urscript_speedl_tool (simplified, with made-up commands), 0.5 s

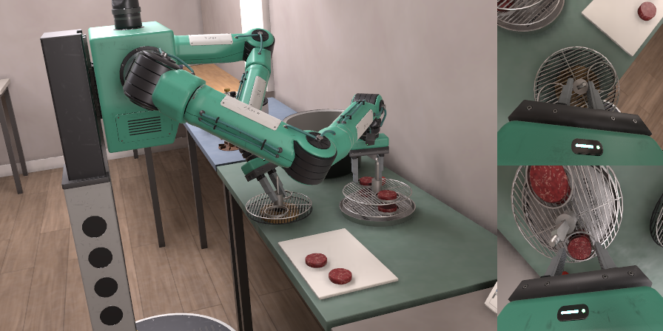R 296 594 1466, 0 100 0, -100 0 -7, 58. L 35 615 1428, 42 83 -38, -68 0 -73, 27. Base. Camera 677, -3 34 94, 100 8 0

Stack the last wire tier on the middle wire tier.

right: speedl(in_tool([0.026, 0.091, -0.053, 0.00, 0.00, 0.00]), a=5)
right: rq_move(111)
left: speedl(in_tool([0.001, 0.000, 0.001, 0.00, 0.00, 0.00]), a=5)
left: rq_move(255)
set_base([0.000, 0.000, 0.000])
